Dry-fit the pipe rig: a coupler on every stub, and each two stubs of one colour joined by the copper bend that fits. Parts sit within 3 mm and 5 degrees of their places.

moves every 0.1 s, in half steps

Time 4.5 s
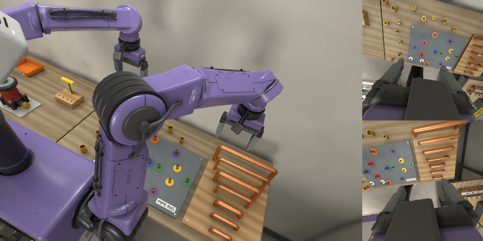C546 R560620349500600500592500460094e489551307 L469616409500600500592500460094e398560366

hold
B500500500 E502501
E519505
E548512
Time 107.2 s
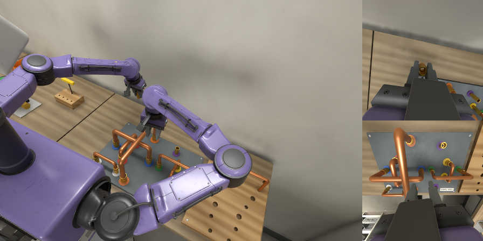C546 R498665381499600500598501479031e551608313 L470675457513595529591500460021e386612408

R582512486499468498500 L527454390498500501500e494460496
R582514486499468498500 L530470382498502501500
R582514486500470500500 L533480378500506500500
R582514486500470500500 L535484377500510500500e511468490
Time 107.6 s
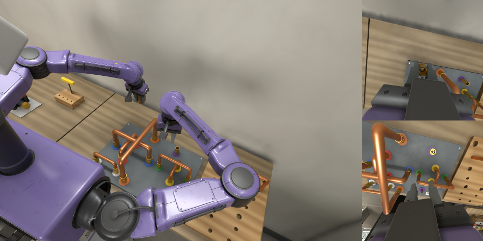C546 R511667378500600500600500497031e553612306 L475670439513595529591500458021e386607407

R582514486500470500500 L534484375498514501500e515474490
R582514486499468498500 L533484374498520501500e522478490
R582514486499468498500 L534482375498524501500e525480488
R582512486499468498500 L534482375498528501500e529480486
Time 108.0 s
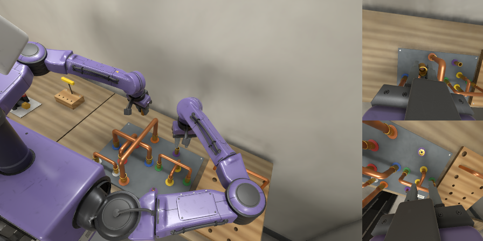C546 R526670376500600500599500517031e555616297 L481667416516595527586500448021e389602405

R582512486502468499500 L535482377498530501500e533482485
R583512487502468499500 L535482377500532500500e536484483
R582514486500470500500 L534484375500532500500e542488480
R583514487499470498500 L534482375499532498500
